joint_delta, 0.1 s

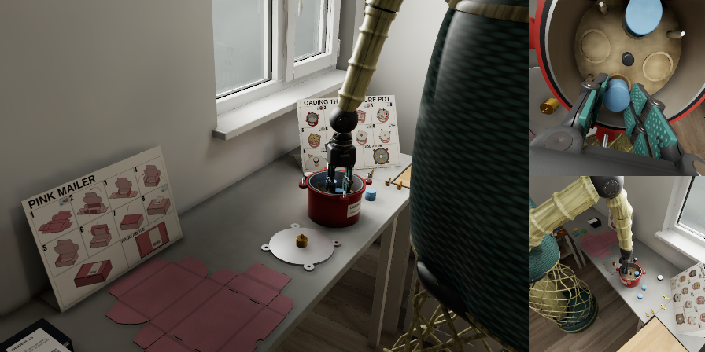R joints 118 5 11 111 -44 -15 71, 636 -158 124, -5 3 -100, -45 -90 -1, 33. Torso joints 837. Base. Camera -343 756 810, 76 -49 -44, -54 -84 0

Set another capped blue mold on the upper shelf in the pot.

R496497497498500505501497 B500500500
